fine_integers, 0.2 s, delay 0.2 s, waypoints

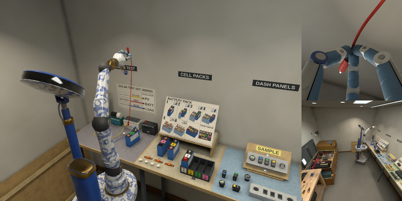R 482 104 770, 100 1 8, -1 100 0, 0, tips 0 -9 147, 9 5 148, -2 5 146. Base. Camera -686 -726 1114, 78 45 -44, 48 -88 -6
48159,10435,77021,-23,14903,60,44,0,-916,14731,865,469,14810,-197,531,14575,0,0,0

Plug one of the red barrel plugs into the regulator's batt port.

48147,10459,77021,-25,14902,57,0,0,268,14130,-685,-376,13836,694,-358,13884,2,20,-2
